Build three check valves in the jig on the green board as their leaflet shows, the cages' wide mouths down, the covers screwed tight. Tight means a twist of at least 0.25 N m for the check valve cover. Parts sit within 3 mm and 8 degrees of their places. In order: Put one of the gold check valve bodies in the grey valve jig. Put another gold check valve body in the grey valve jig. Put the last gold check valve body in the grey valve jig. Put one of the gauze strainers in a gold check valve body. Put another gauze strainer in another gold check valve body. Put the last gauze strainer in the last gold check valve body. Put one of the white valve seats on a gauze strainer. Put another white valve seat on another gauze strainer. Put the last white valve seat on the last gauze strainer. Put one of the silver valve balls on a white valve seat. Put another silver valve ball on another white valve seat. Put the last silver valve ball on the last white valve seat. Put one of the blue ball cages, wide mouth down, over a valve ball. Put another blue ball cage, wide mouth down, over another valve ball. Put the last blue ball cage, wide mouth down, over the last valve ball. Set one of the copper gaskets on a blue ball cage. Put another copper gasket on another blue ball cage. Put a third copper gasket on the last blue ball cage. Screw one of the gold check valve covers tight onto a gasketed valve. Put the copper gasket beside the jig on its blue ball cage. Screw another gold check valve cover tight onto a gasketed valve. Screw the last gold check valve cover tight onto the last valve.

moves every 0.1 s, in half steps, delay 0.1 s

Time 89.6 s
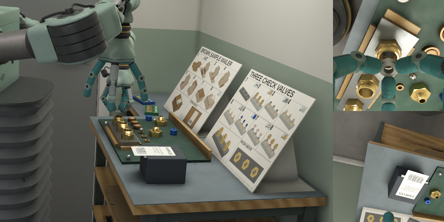C514 R472577575500600500500500600142t500418647i571541647m429541647e458532508 L465620711500600500526500597018t500517632i515492632m486492633e406561750

L499520498
L499514498
hold
hold
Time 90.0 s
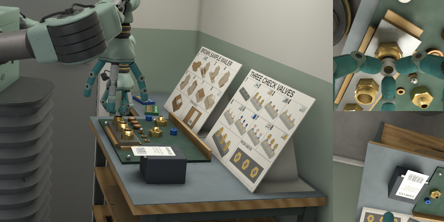C514 R472577576500600500500500600142t500418647i571541647m429541647e458532508 L465624711500600500526500596018t500517632i515492632m486492633e406562750

Li497502498m505502496
hold
hold
L498500499
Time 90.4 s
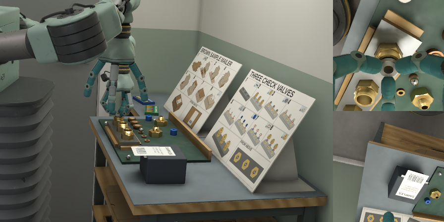C514 R472577575500600500500500600142t500418647i571541647m429541647e458532508 L465624711500600500526500597018t500517632i515492632m486491632e406562750

L498502499
L498506499
L498506499
hold
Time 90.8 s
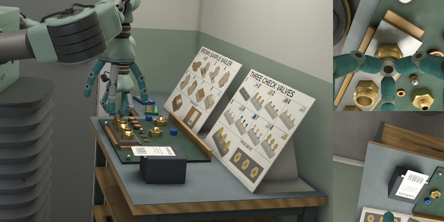C514 R472577575500600500500500600142t500418647i571541647m429541647e458532508 L465625711500600500526500597018t500517632i516492632m486491632e406562750

hold
hold
hold
Lt500499499i498501499m502502499
Lt500499500i499500500m501500500
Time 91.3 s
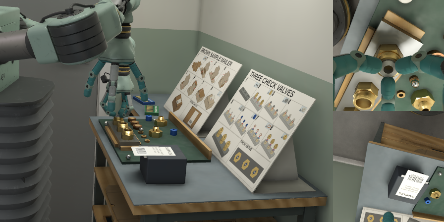C514 R472577575500600500500500600142t500418647i571541647m429541647e458532508 L465625711500600500526500597018t500517632i516492632m486491632e406562750

Lt500502500i501499500m499499500
L498496499t500503500i503498500m497498500
L498486499t500504500i504498500
L496476501500496500500m496498500
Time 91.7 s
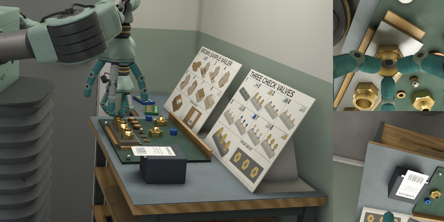C514 R472577576500600500500500600142t500418647i571541647m429541647e458532508 L465625711500600500526500597023t500520632i518490632m484490632e406562750

L488470516500478500500
L476474534500454500500i500499500
L464484558502426499500
L454496573502406499500
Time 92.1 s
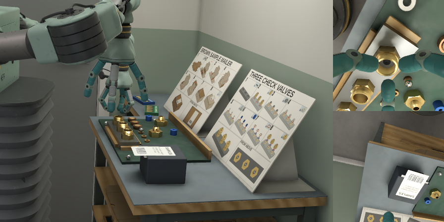C514 R472577575500600500500500600142t500418647i571541647m429541647e458532508 L462622715500600500508500600027t500522632i519489632m481489632e402560751

L452508580502400499500
L455518575500406500500
L468526555500430500500
L478530533500456500500
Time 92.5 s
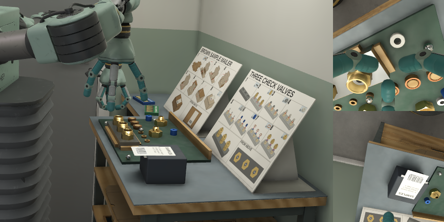C514 R472576576500600500499500600142t500418647i571541647m429541647e458532508 L456624727500600500459500591027t500522632i519489632m481489632e391556753

L489524513
hold
hold
hold
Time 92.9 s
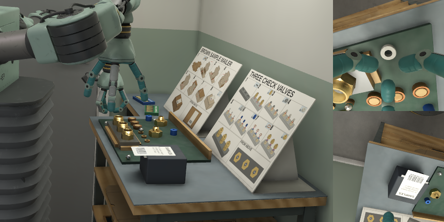C514 R472577575500600500500500600142t500418647i571541647m429541647e458532508 L455627729500600500450500587027t500522632i519489632m481489632e390556754

hold
L498514499
L498532499
L498546499
L497548497
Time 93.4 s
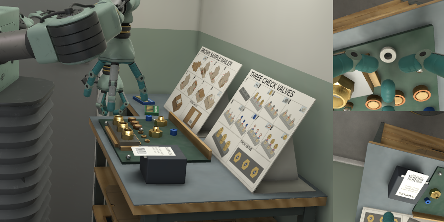C514 R472577575500600500500500600142t500418647i571541647m429541647e458532508 L455631729500600500451500587027t500522632i519489632m481489632e390556754

L498540499
L498528499
L498516499
hold
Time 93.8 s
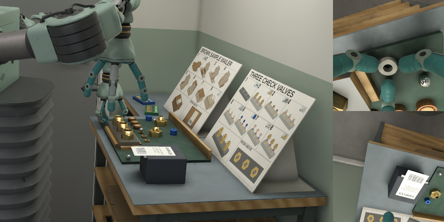C514 R472577576500600500500500600142t500418647i571541647m429541647e458532508 L454637729500600500451500587027t500522632i519489632m481489632e391558753

hold
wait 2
Lt500495500i496502500m504503500
hold
Lt500495500i496503500
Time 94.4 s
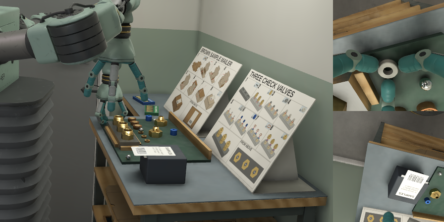C514 R472577575500600500500500600142t500418647i571541647m429541647e458532508 L454638729500600500451500587023t500519632i517490633m483490632e391558753

Lt500496500i496503500m504502500
Lt500501500i499501500m501500500
Lt500499498i497502497m503502498
Lt500498498i495502496m504502497
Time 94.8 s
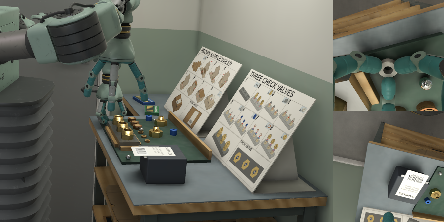C514 R472577575500600500500500600142t500418647i571541647m429541647e458532508 L454637729500600500451500587018t500517633i515491633m485491633e391558753

Li496502497
L499494498t500498499
L499486498
L499472496
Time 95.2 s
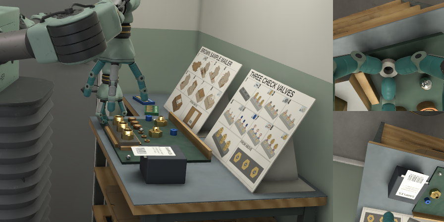C514 R472577575500600500500500600142t500418647i571541647m429541647e458532508 L454637729500600500451500587018t500517632i515492632m485492632e391558753

L500456492
L506438477
L516422454
L529418427
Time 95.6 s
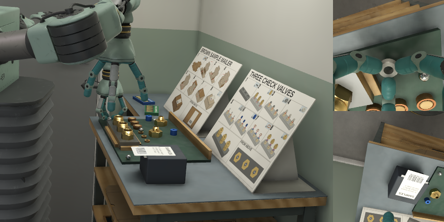C514 R472577576500600500500500600142t500418647i571541647m429541647e458532508 L455631728500600500451500587018t500517632i515492632m485492632e392557753

L539422404
L546434389
L549446380
L549458378
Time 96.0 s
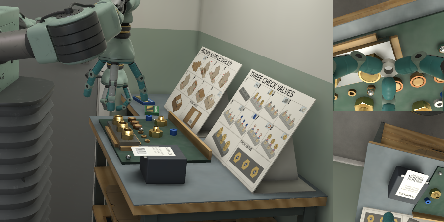C514 R472577575500600500500500600142t500418647i571541647m429541647e458532508 L461620713500600500451500587018t500517632i515492632m485492632e404561751

L547472381e618524454
L539490397
L529508425
L516520454
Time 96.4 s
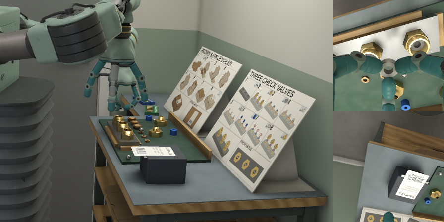C514 R472577575500600500500500600142t500418647i571541647m429541647e458532508 L469616696500600500451500587018t500517632i515492632m485492632e420565744

L506524477
L501518489
L499510496499500498500
hold
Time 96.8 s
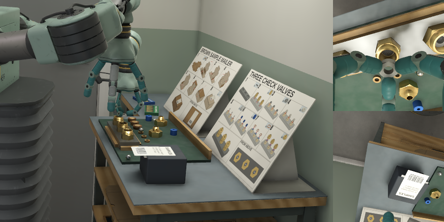C514 R472577576500600500500500600142t500418647i571541647m429541647e458532508 L470620692500600500451500587018t500517632i515492632m485492632e422567743

hold
hold
L498504499
L498512499
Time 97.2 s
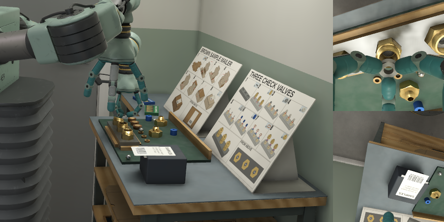C514 R472577575500600500500500600142t500418647i571541647m429541647e458532508 L470620692500600500451500587018t500517632i515492632m485492632e422567743

L498520499
L498520499
L498514499
hold
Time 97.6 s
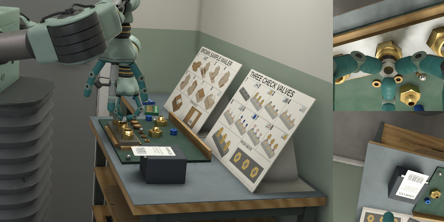C514 R472577575500600500500500600142t500418647i571541647m429541647e458532508 L470623692500600500451500587018t500517632i515492632m485492632e422569743

hold
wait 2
L497500497
L497502497
L497506497
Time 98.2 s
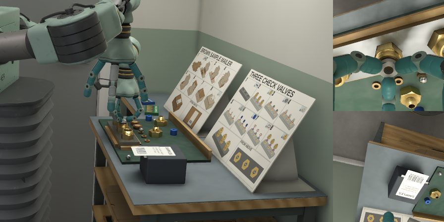C514 R472577575500600500500500600142t500418647i571541647m429541647e458532508 L470624692500600500451500587018t500517632i515492632m485492632e422569743

L499506498
hold
hold
hold
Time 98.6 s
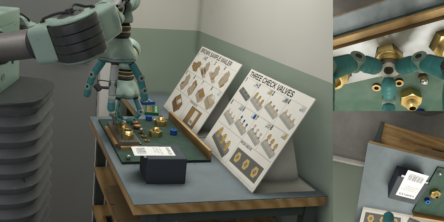C514 R472577575500600500500500600142t500418647i571541647m429541647e458532508 L470625692500600500451500587018t500517632i515492632m485492632e422570743

hold
Li498501499m503501498
L498498499500498500500t500499500i499500500m501500500
Lt500501500i501500500m499500500
L498496499500500500500t500503500i502499500m498499500
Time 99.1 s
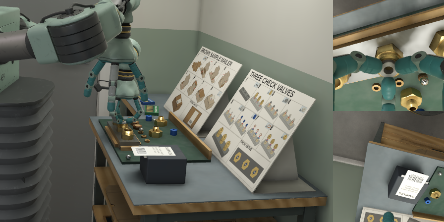C514 R472577575500600500500500600142t500418647i571541647m429541647e458532508 L470625692500600500450500587018t500517632i515492632m485491632e422570742

L498484499t500504500i503498500m496498500
L501470504t500504500i503498500m497498500
L511460524500504500500
L523456552500506500500
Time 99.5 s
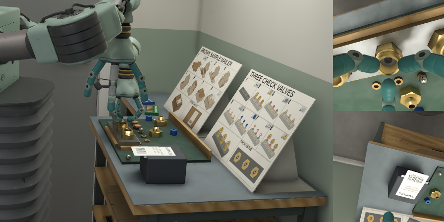C514 R472577575500600500500500600142t500418647i571541647m429541647e458532508 L471622692500600500451500587026t500522632i518490632m482490632e422568743

L539464585500510500500
L552470610500514500500i501499500
L558482625500516500500
L562488632500518500500
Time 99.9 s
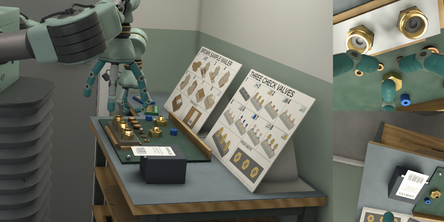C514 R472577575500600500500500600142t500418647i571541647m429541647e458532508 L478618707500600500457500590027t500522632i519489632m481489632e419564745

L563496634502518499500
L563502634502518499500
L562508632501518498500
L562516630501518498500
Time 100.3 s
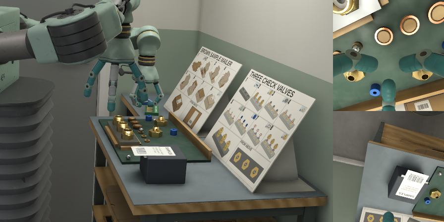C514 R472577576500600500500500600142t500418647i571541647m429541647e458532508 L488618728499600499465501594028t500522632i519489632m481489632e419562745

L557526621501516498500
L551534608502514499500
L536540577502510499500
L521540546
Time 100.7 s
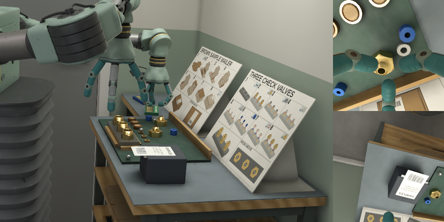C514 R472577576500600500500500600142t500418647i571541647m429541647e458532508 L497623746499600499473501596028t500522632i519489632m481489632e426563741

L507528519504504499500
L502516506
hold
hold
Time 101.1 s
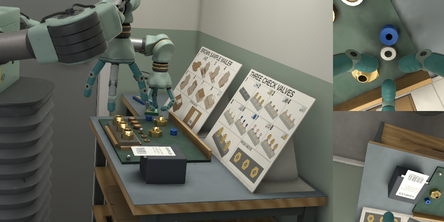C514 R472577575500600500500500600142t500418647i571541647m429541647e458532508 L498627749500600500474500597028t500522632i519489632m481489632e428564740

hold
hold
L499514496
L499532496
L499546496
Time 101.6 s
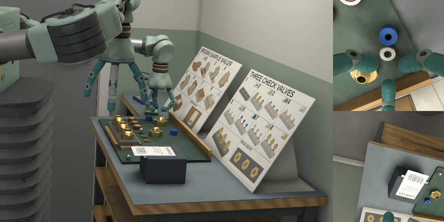C514 R472577575500600500500500600142t500418647i571541647m429541647e458532508 L498629749500600500474500597028t500522632i519489632m481489632e428565740

L497548497
L497538497
L497528497
L498514499
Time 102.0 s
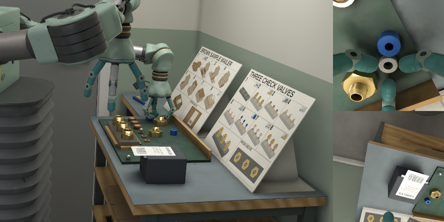C514 R472577576500600500500500600142t500418647i571541647m429541647e458532508 L498636749500600500475500597028t500522632i519489632m481489632e428569739

hold
hold
hold
Lt500496500i497502500m503502500
Lt500495500i496502500m504502500
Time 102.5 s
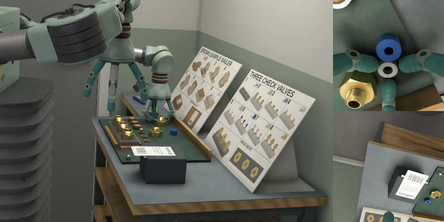C514 R472577575500600500500500600142t500418647i571541647m429541647e458532508 L498638749500600500474500597027t500521632i519489632m482490632e428569739

Li496502500m504502500
Lt500496500i496502500m504502500
Li496502500m504502500
Lt500501500i499501499m501500499
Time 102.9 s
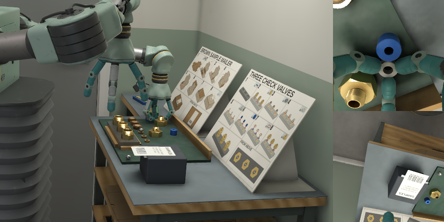C514 R472577575500600500500500600142t500418647i571541647m429541647e458532508 L498637749500600500474500597018t500517633i515491633m485492633e428569739

Lt500499498i497502497m503502497
Lt500498498i496503497m504502497
Lt500497498
L497490497i495502498m504503498
L497480497
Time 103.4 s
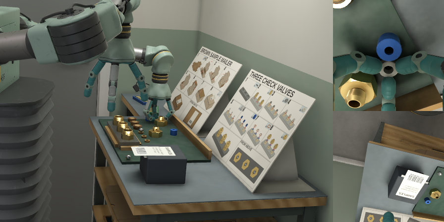C514 R472577575500600500500500600142t500418647i571541647m429541647e458532508 L498637749500600500474500597018t500518632i515491632m486492632e428569739

L495460491
L493444481i496503497m505502497
L484430452
L476426422
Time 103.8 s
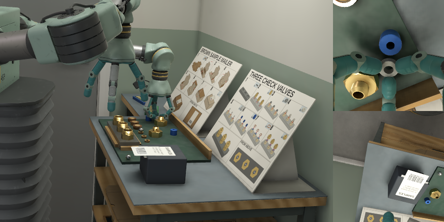C514 R472577576500600500500500600142t500418647i571541647m429541647e458532508 L498632748500600500474500597018t500518632i515491632m485492632e427566740

L466430393
L461438378
L458448368
L457456364498500501500
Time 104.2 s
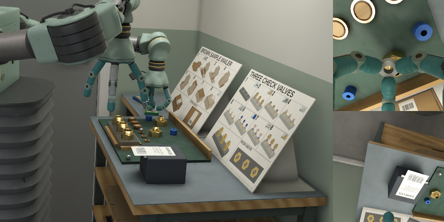C514 R472577575500600500500500600142t500418647i571541647m429541647e458532508 L493622732500600501474499597018t500518632i515491632m486492632e423563743

L457464363
L456468361
L458474360
L458478358
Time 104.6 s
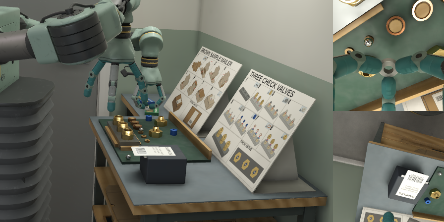C514 R472577575500600500500500600142t500418647i571541647m429541647e458532508 L487617711500600500474500597018t500518632i515491632m486492632e424563742

L458484358
L456488359
L457496364
L460504374
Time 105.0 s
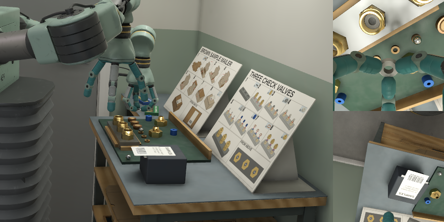C514 R472577575500600500500500600142t500418647i571541647m429541647e458532508 L481614689500600500474500597018t500518632i515491632m486492632e432565737

L467516399
L477524427
L486528458
L492524479
